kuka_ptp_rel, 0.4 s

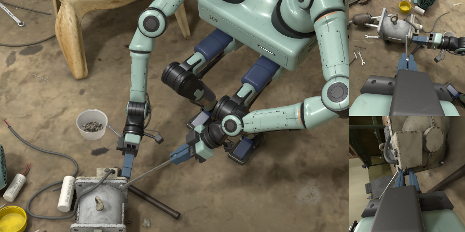R joints 30 111 30 42 91 38 -102, 457 -65 149, 77 52 -36, -22 -32 -92, 14. L joints 51 82 52 105 26 -21 -133, 387 76 298, 48 -51 -71, -73 -69 0, 7. Torso joints 7. Camera 1221 717 1671, -52 -41 -75, -66 75 5

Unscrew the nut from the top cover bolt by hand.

R: PTP_REL {A1 -0.21, A2 2.50, A3 1.03, A4 -1.60, A5 4.39, A6 2.96, A7 -14.39}
R: GRIP(0.0)
L: PTP_REL {A1 -25.60, A2 -13.67, A3 -14.51, A4 -8.55, A5 41.08, A6 -1.96, A7 -12.68}
L: GRIP(0.0)
SET_torso({t1 -1.0})
